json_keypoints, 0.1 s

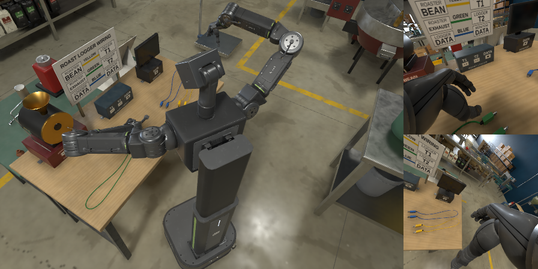R 487 -294 1361, 0 0 -100, 100 0 0, 81, tips 13 -10 103, 18 89 104, 3 89 105, -11 90 102, -24 88 86. L 451 175 976, 25 -44 -86, -89 -46 -3, 27, tips 13 -20 104, 20 -60 105, 5 -60 105, -9 -34 55, -18 -33 50. Base. Camera -504 370 2096, 52 -34 -79, -49 -87 5
{"right": {"points": [486.7, -294.2, 1480.8, 436.4, -293.9, 1360.8, 537.0, -294.2, 1360.8], "thumb": [12.5, -10.3, 103.3], "index": [17.8, 89.0, 104.3], "middle": [3.3, 89.5, 105.3], "ring": [-10.6, 89.9, 102.2], "little": [-23.7, 87.8, 85.8]}, "left": {"points": [420.4, 228.6, 1079.3, 429.6, 164.6, 975.5, 471.7, 186.2, 976.7], "thumb": [12.7, -19.7, 103.8], "index": [19.7, -59.5, 105.0], "middle": [5.2, -59.9, 104.8], "ring": [-8.5, -33.8, 55.2], "little": [-17.5, -33.2, 49.7]}, "base": [0.0, 0.0, 0.000]}

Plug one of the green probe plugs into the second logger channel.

{"right": {"points": [486.7, -294.1, 1480.7, 436.5, -294.0, 1360.7, 537.1, -294.3, 1360.8]}, "left": {"points": [399.3, 245.2, 1017.6, 416.8, 171.6, 921.2, 458.9, 198.2, 921.4], "thumb": [12.8, -18.4, 103.7], "index": [19.7, -60.7, 105.1], "middle": [5.2, -60.9, 104.9], "ring": [-8.6, -33.9, 54.9], "little": [-18.0, -33.2, 49.8]}, "base": [0.0, -0.1, 0.000]}
